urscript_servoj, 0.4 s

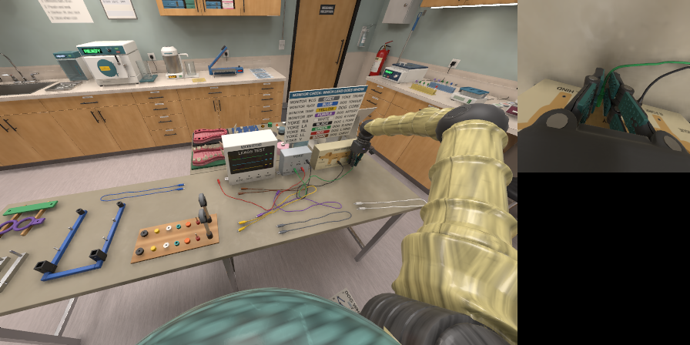R joints 115 54 18 58 -45 -58 -18, 767 -804 856, 3 0 -100, 2 100 0, 11. Torso joints 659. Base. Head -16 42. Camera 130 -25 1515, 72 -21 -67, -28 -96 0
servoj([2.0155, 0.9511, 0.3086, 1.0124, -0.7774, -1.0133, -0.3108])
rq_move(229)
set_torso([0.659])
set_base([0.000, 0.000, 0.0000])
set_head([-0.2803, 0.7315])

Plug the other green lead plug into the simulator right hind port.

servoj([2.0186, 0.9535, 0.3076, 1.0153, -0.7764, -1.0126, -0.3118])
rq_move(197)
set_head([-0.2783, 0.7311])
